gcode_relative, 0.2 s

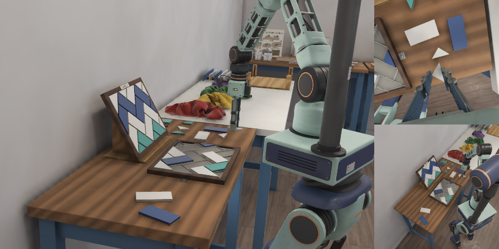R 455 -172 69, 1 0 -100, 44 -90 1, 30. Base. Camera -536 1175 554, 65 -70 -29, -72 -69 4

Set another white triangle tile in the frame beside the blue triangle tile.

G91 G1 X-23.4 Y48.0 Z0.3 A-0.1 B0.1 C0.8 S24.8
